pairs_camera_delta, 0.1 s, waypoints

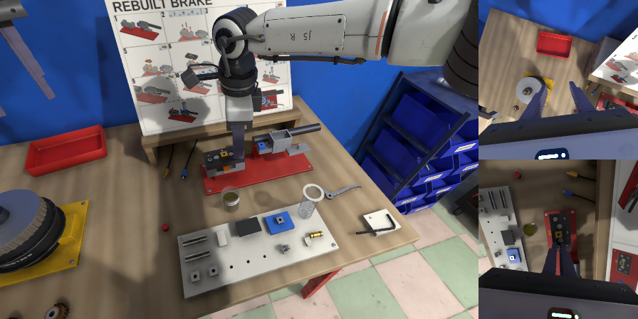R -2 -20 537, 0 67 74, -4 -74 67, 8. L -341 -97 350, -18 51 84, 71 -52 47, 58. Base. Head 0 48. Camera 481, 0 -67 -74

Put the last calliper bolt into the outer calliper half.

R: position x=+0 y=+1 z=+1 rotation rx=+0.0 ry=-1.3 rz=-1.5 grip=+10 | L: position x=+1 y=+0 z=+1 rotation rx=+0.1 ry=-0.3 rz=-0.5 | base forward=+0 left=+0 turn_left=+0.0 | head pan=-0.9 tilt=+0.0
